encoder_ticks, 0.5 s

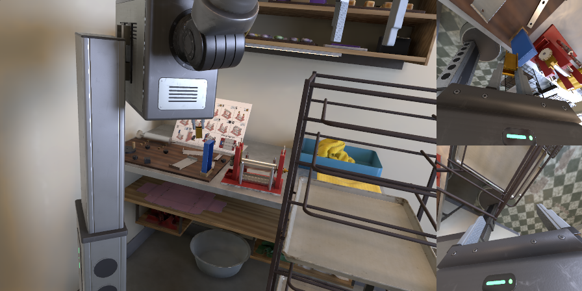R joints 9 140 21 125 -76 56 138, 300 -414 1451, 0 0 -100, 0 -100 0, 110. L joints 84 75 -106 131 -60 -7 32, 338 359 1049, 3 -29 -96, 94 -30 12, 27. Torso joints 927. Base. Camera -225 -862 1423, 46 83 -32, 89 -45 10
2145,3637,2282,3471,1182,2681,3620,110,3001,2905,844,3539,1371,1973,2413,27,927,0,0,2048

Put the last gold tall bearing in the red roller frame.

2146,3635,2282,3473,1183,2680,3622,110,3097,2771,904,3545,1230,1993,2112,1,928,0,0,2048
